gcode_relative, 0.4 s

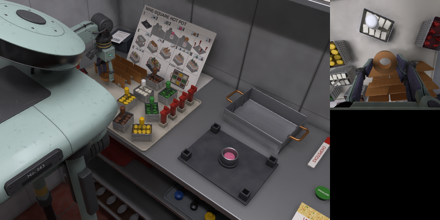R 611 333 88, 1 1 -100, 13 99 1, 58. Base. Camera -165 -603 945, 59 45 -66, 64 -77 4

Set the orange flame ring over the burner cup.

G91 G1 X-1.8 Y-84.7 Z50.8 A-0.2 B0.0 C0.0 S48.8
